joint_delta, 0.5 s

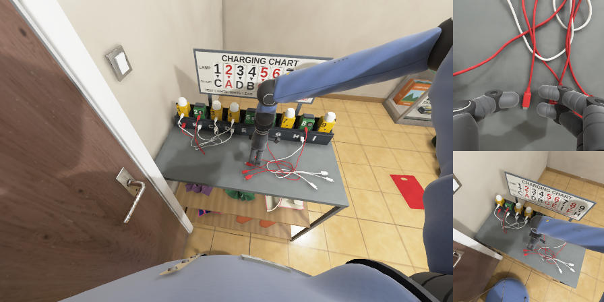R joints 99 32 -120 116 -64 -4 6, 645 -134 19, 0 0 -100, -97 26 0, 28, tips 0 -26 159, 15 25 160, -15 25 160. Torso joints 700. Base. Camera 133 -3 709, 62 2 -79, 3 -100 0

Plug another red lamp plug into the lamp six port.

R489500498493506491499490t500505500i500495500m500495500
